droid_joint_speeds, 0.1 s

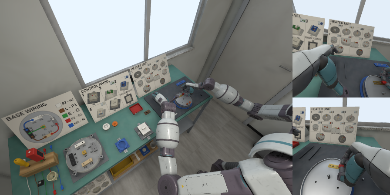R joints 30 30 -25 104 36 -59 44, 703 -118 53, 6 51 -86, 100 -8 3, 2, tips 24 41 133, 27 70 135, 9 55 79. L joints 38 41 -36 109 36 -54 72, 711 123 129, 16 -62 -77, -97 -25 0, 119, tips 21 41 132, 30 -157 133, 6 -158 134. Torso joints 553. Base. Camera 242 690 1034, 49 -39 -78, -58 -81 3

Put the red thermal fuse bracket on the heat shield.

[0.00, 0.00, 0.00, 0.00, 0.00, 0.00, 0.00, 0.97, 0.000, 0.000, 0.000, 0.000, 0.000, 0.000, 0.000, 0.000, 0.000, 0.00, 0.00, 0.00, 0.00, 0.00, 0.00, 0.00, 0.00, 0.000, 0.000, 0.000, 0.000, 0.000, 0.000, 0.000, 0.000, 0.000, 0.000, 0.000, 0.000, 0.00]
